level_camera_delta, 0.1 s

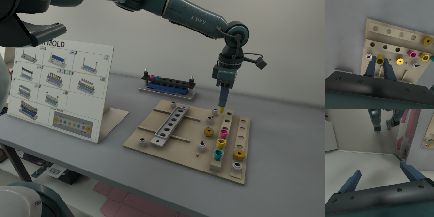R 62 -67 -117, 0 100 0, 8 0 100, 110. L 196 330 562, 0 100 0, -40 0 -92, 21. Base. Camera 425, 0 54 84, 100 0 0

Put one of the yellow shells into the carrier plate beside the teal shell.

R500500500 L465491543500500500494 B500500500
